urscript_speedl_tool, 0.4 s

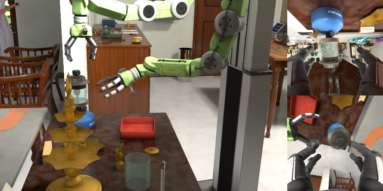R -273 313 1526, -3 100 -2, -91 -4 -41, 82, tips 18 -49 147, 18 49 147, -18 49 147, -18 -49 147. L -180 461 1524, -88 38 -28, 27 -10 -96, 114, tips 18 65 147, 18 -65 147, -18 -65 147, -18 65 147. Base. Camera 633, 0 30 95, 100 -1 0

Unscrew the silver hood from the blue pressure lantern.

speedl(in_tool([0.004, 0.039, 0.030, 0.11, -0.01, 0.07]), a=5) # right
rq_move(88) # right
set_thumb([0.000, 0.000, 0.000]) # right
set_index([0.000, 0.000, 0.000]) # right
set_middle([0.000, 0.000, 0.000]) # right
set_ring([0.000, 0.000, 0.000]) # right
speedl(in_tool([0.013, -0.053, 0.021, -0.04, -0.13, -0.22]), a=5) # left
rq_move(24) # left
set_thumb([0.000, 0.000, 0.000]) # left
set_index([0.000, 0.000, 0.000]) # left
set_middle([0.000, 0.000, 0.000]) # left
set_ring([0.000, 0.000, 0.000]) # left
set_base([0.000, 0.000, 0.000])
